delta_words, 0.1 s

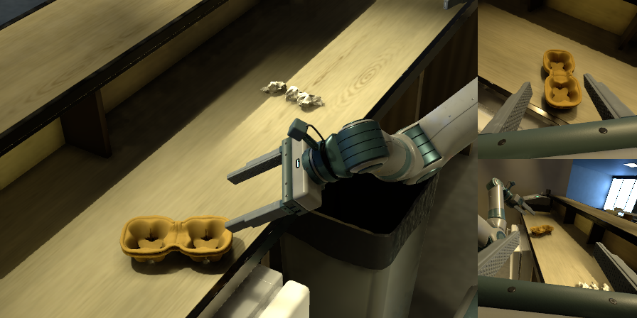R 383 704 1552, -80 7 -59, -60 -4 80, 128. L -45 829 995, -80 56 20, 4 -28 96, 90. Camera 992, -3 60 80, 100 5 0

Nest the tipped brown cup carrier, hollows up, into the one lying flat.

done
